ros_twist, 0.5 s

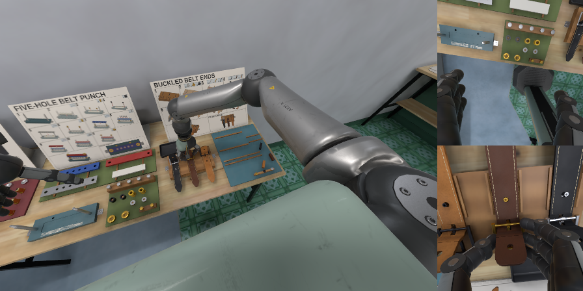R 564 -36 54, 3 4 -100, 8 100 4, 29, tips 0 -25 144, 23 23 146, 0 22 146, -23 21 146. L 398 339 347, 0 0 -100, 0 -100 0, 126, tips 0 76 145, 23 -74 147, 0 -74 147, -23 -74 147. Base. Head -22 54. Camera 120 -26 709, 54 -22 -81, -37 -93 0

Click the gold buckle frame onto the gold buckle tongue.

right_twist: {linear: {x: 0.002, y: 0.000, z: 0.019}, angular: {x: 0.00, y: 0.00, z: 0.00}}
right_gripper: {position: 0.025}
right_thumb: {thumb_x: 0.000, thumb_y: -0.012, thumb_z: 0.003}
right_index: {index_x: 0.000, index_y: 0.008, index_z: 0.000}
right_middle: {middle_x: 0.000, middle_y: 0.009, middle_z: 0.001}
right_ring: {ring_x: 0.000, ring_y: 0.009, ring_z: 0.001}
left_twist: {linear: {x: 0.002, y: 0.000, z: -0.001}, angular: {x: 0.00, y: 0.00, z: 0.00}}
left_gripper: {position: 0.126}
left_thumb: {thumb_x: 0.000, thumb_y: 0.000, thumb_z: 0.000}
left_index: {index_x: 0.000, index_y: 0.000, index_z: 0.000}
left_middle: {middle_x: 0.000, middle_y: 0.000, middle_z: 0.000}
left_ring: {ring_x: 0.000, ring_y: 0.000, ring_z: 0.000}
cmd_vel: {linear: {x: 0.000, y: 0.000}, angular: {z: 0.000}}
head: {pan: 0.00, tilt: 0.00}
